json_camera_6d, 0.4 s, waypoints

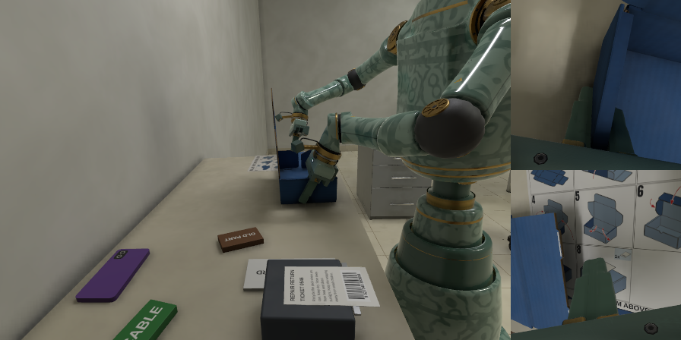R 152 -74 1214, -20 97 -12, -5 11 99, 0. L 131 73 823, -37 84 39, 4 -41 91, 9. Base. Camera 349, -7 -95 -30
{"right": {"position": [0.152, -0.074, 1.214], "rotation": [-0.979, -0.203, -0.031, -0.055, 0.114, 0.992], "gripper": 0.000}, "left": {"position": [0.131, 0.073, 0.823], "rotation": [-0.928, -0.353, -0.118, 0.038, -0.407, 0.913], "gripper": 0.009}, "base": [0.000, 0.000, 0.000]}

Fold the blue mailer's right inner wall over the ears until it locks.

{"right": {"position": [0.149, -0.079, 1.167], "rotation": [-0.978, -0.205, -0.033, -0.056, 0.108, 0.993], "gripper": 0.000}, "left": {"position": [0.132, 0.073, 0.822], "rotation": [-0.926, -0.353, -0.136, 0.037, -0.442, 0.897], "gripper": 0.004}, "base": [0.000, 0.000, 0.000]}
